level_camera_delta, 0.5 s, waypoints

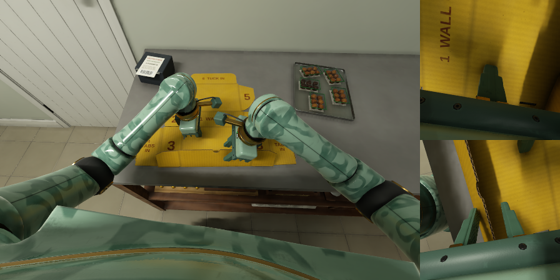R 55 484 231, -34 94 7, 5 -5 100, 36. L -40 518 316, 18 98 1, -4 2 -100, 0. Base. Head 8 61. Camera 534, 0 87 49, 100 0 0

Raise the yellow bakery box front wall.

R498493480502500497497 L501508497498500500501 B500500500
